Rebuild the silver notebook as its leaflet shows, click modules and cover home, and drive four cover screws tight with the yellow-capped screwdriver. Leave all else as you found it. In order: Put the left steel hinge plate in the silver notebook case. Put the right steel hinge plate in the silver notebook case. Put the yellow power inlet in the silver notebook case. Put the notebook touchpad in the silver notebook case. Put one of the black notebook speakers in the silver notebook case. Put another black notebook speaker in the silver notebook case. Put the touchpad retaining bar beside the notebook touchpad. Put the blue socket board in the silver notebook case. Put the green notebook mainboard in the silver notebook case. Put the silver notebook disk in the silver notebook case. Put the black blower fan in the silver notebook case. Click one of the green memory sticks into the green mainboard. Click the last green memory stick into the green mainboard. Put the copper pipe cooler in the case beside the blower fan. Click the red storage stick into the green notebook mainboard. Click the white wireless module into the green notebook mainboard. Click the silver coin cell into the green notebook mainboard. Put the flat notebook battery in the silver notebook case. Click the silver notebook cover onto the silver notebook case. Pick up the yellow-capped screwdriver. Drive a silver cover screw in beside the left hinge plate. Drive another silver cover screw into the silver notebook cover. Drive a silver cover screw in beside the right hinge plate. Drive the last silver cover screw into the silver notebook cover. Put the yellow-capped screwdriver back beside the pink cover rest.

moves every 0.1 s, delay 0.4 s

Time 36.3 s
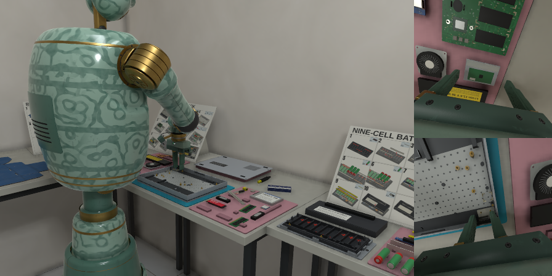C513 R468619621499600500428499570026e481552551 L413616659500600500429500571101e350526649

hold
R501490500
R502480498500499500500
R510479491500494500500
R519485482500489500503
R530493473500483500500
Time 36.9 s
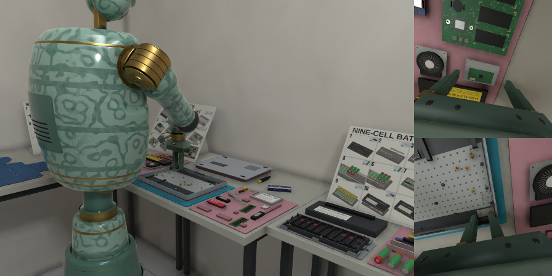C513 R468618621499600500429499570025e482552551 L413616659500600500429500571101e350527649

R538498466499478500500
R542500462499475500500
R542500461499474500503
R542500461499474500500
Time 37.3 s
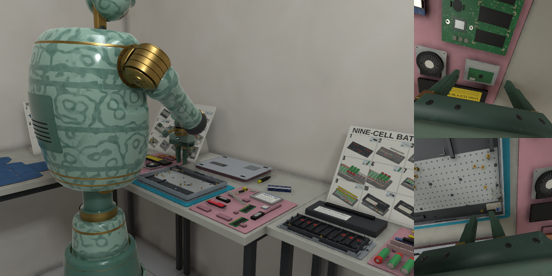C513 R475612615499600500419499558028e492554544 L413616659500600500429500571101e350526649

R543500460499474500500
R543500460499474500500
R544500460499474500504
R543500461500475500500
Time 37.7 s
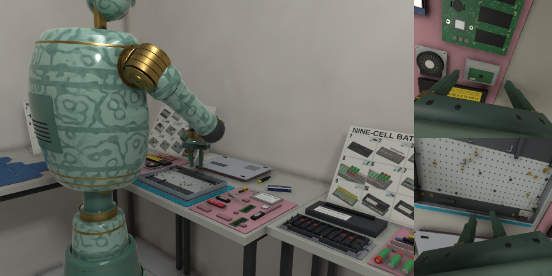C513 R492612599499600500403499525031e507556528 L413616659500600500429500571101e350526649

R542500462500475500500
R542500461499475500500
R542500462499475500503
R536500467500477500500e508495469
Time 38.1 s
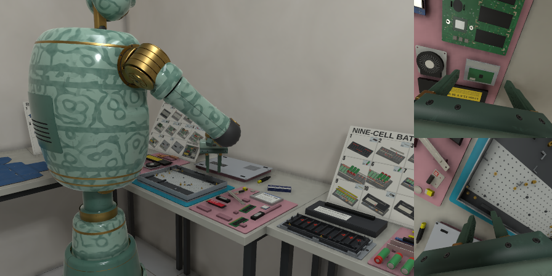C513 R510612583499600500401499488035e517554510 L413616659500600500429500571101e350526649

R529502473500480499500
R519509482500488499500
R510514491
R504511497499499500500
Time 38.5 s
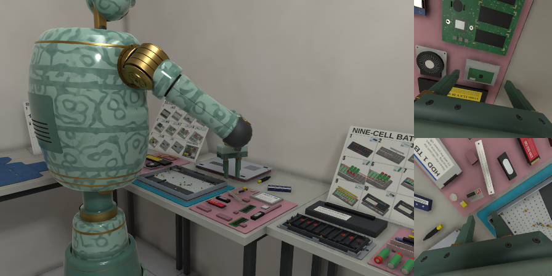C513 R527612567499600500411499454038e522551495 L413616659500600500429500571101e350527649

hold
hold
hold
hold
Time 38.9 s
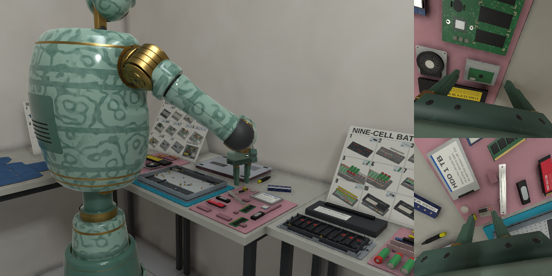C513 R533616562500600500417499445038e522552491 L413616659500600500429500571101e350527649

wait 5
R499507499500501500490
R499514500
R499515500
R499510500
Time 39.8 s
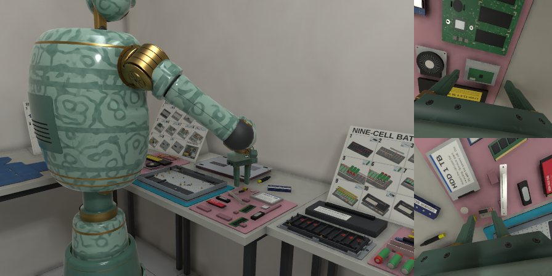C513 R533616562500600499417499444038e522552491 L413616659500600500429500571101e350527649

R500505499
hold
hold
hold
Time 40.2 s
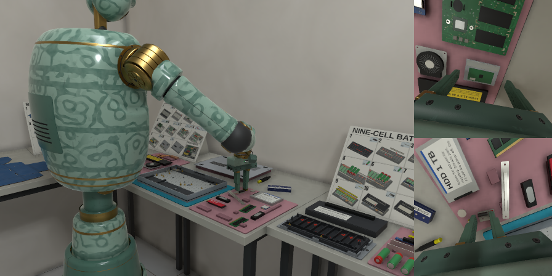C513 R532621562500600499416499445028e520554492 L413616659500600500429500571101e350527649

hold
R500503499500500500472
hold
hold
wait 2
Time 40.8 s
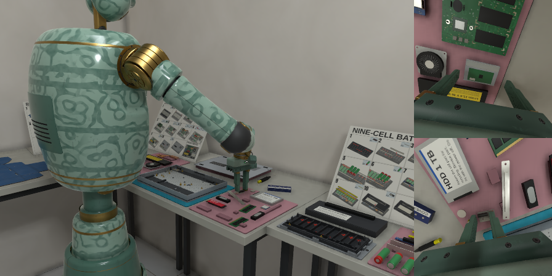C513 R532621562500600500416500445028e520554492 L413616659500600500429500571101e350527649

hold
R499492499
R499482500
R497476503500495500500
R493478505500488501500
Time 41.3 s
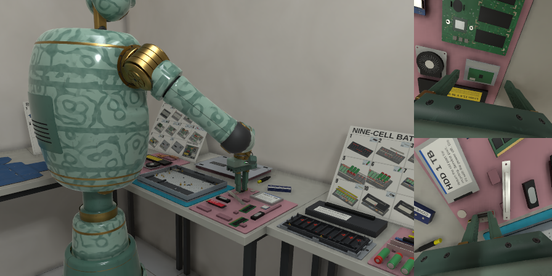C513 R533622562500600500416500445021e520554492 L413616659500600500429500571101e350527649

R490485507499477501500
R488493509499468500500
R486499510500464500500
R485500511501464500500
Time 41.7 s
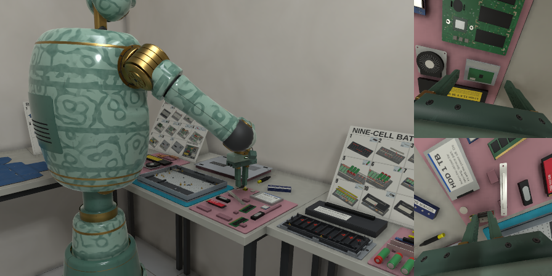C513 R531614563500600500421500438021e522551491 L413616659500600500429500571101e350527649

R484499511500463501500
R484499511500463501500
R485500512500463500500
R485500511500463500500
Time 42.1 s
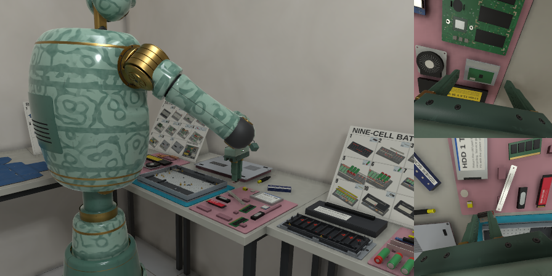C513 R526612567500600500454500411021e522551495 L413616659500600500429500571101e350527649

R484500511500463501500
R485500511500463501500
R486500510501463500500e494505510
R488501509501465500500e494505508
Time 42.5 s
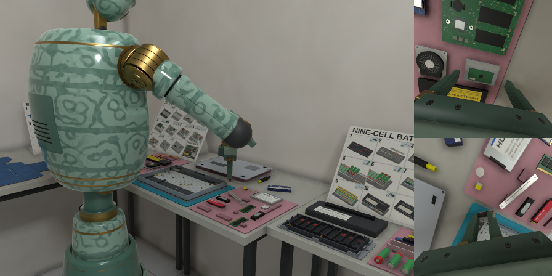C513 R520612572500600500507500400021e521552500 L413616659500600500429500571101e350527649

R490506507500476500500e494505508
R493510504500488500500e494506506
R496508502500495500500
hold
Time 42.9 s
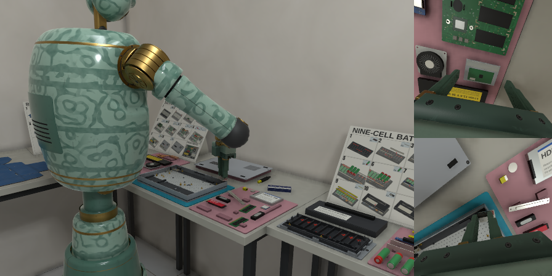C513 R514612576499600500558501418021e519554504 L413616659500600500429500571101e350527649

hold
hold
hold
hold
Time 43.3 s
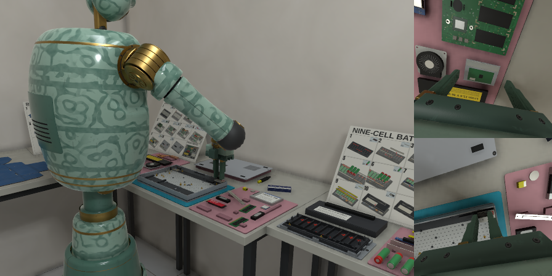C513 R511615578499600500571501430021e517555506 L413616659500600500429500571101e350527649

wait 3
R499500500502500496500
R499500500505499491500
R499500499507499487500
R500500500507499485500
R499500500507498485500
R499499501507498485500
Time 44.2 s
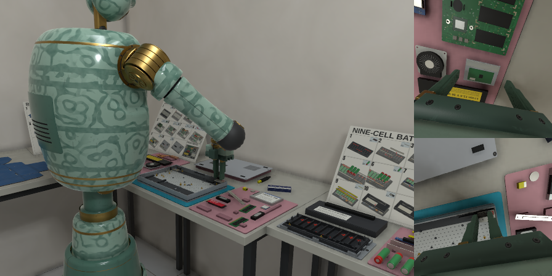C513 R511615578505600503571498430021e517556505 L413616659500600500429500571101e350527649

R499500500507499487500
R499499500506499489500
hold
R500500499501500498500
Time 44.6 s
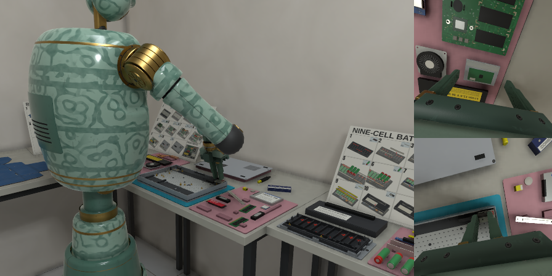C513 R511615578523596512572491431021e516558501 L413616659500600500429500571101e350527649

hold
hold
hold
R500499500
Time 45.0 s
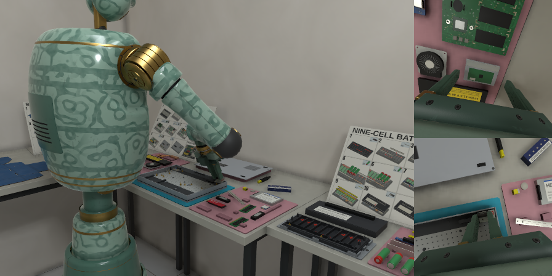C513 R511615578535592518571487431021e515560499 L413616659500600500429500571101e350527649

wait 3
R499504499
R498509498
R498510499
R500507499500500499500
R499507499
